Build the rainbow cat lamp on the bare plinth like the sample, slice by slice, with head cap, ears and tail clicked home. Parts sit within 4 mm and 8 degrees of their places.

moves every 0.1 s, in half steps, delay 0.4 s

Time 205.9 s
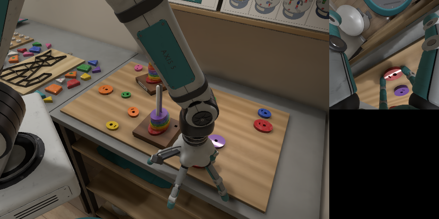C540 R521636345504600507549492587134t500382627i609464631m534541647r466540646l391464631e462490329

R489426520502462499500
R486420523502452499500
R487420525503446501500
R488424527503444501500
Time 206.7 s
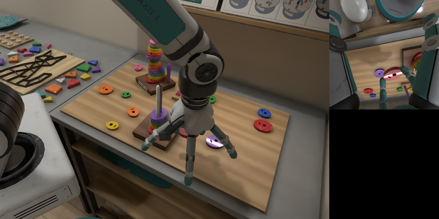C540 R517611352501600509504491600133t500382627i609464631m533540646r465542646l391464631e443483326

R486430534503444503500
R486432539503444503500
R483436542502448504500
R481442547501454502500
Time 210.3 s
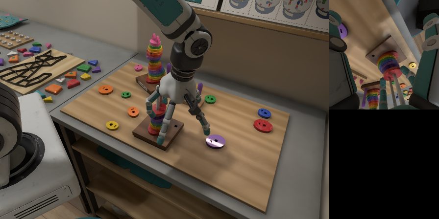C540 R506614378485599509418483554134t500382627i609464631m533540646r465542646l391464631e447485335

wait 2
Rm507510500r493510500
Rm508511500r492511500
Rm508511500r492511499
Rm508511499r492511499
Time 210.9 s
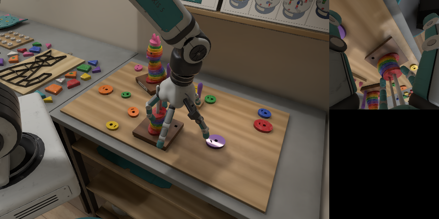C540 R506616377486599509418483554134t500382627i609464631m533539646r465542646l391464631e449486336

Rm504508500r498506500
Rm501505500r501503501
Rm498502500r504500501
hold
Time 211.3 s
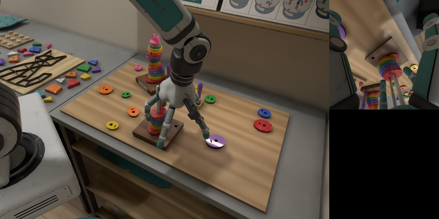C540 R506616377486599509418483554148t500382627i609464631m539549647r458551646l391464631e449486336

Rr502499500
hold
hold
R503482492500506500500
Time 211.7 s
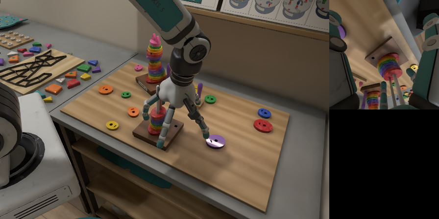C540 R506616377486599509418483554157t500382627i609464631m542556646r457557646l391464631e449486336

R504464490500516500500
R492450492499528498500
R477448497499538498500
R460450504497548499500
R450458510497558499500
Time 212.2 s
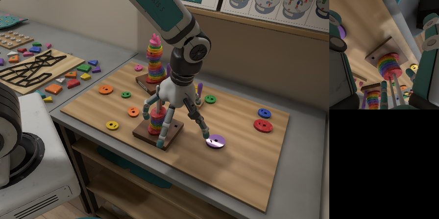C540 R506615377486599509419483556155t500382627i609464631m541556646r459556646l391464631e448485335

R445470513497562499500
R443480514497564499500
R444492515497564499500
R444504517498564501500
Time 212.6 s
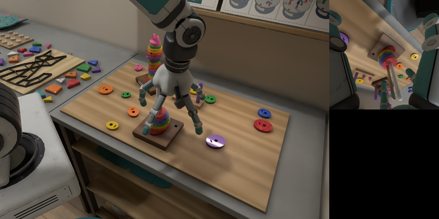C540 R502605377490599512437485576155t500382627i609464631m541556646r459556646l391464631e437482330

R448514522498566501500
R452522525496566502500
R456530530496566502500
R461536530496564502500
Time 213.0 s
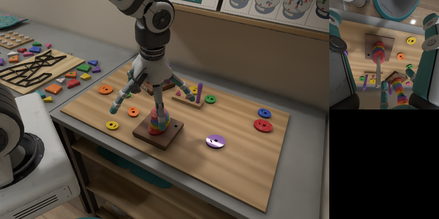C540 R490600380498599512479488597155t500382627i609464631m541556646r459556646l391464631e425480323

R463544531499562503500
R463550531499560503500
R465554530499554503500
R466556532501544502500
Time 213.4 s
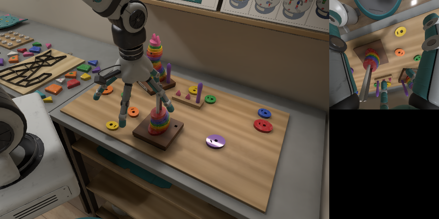C540 R480605386503600509528490596155t500382627i609464631m541556646r459556646l391464631e423480322

R469558529501524502500
R472556525500508500500
R481546517
R489536509
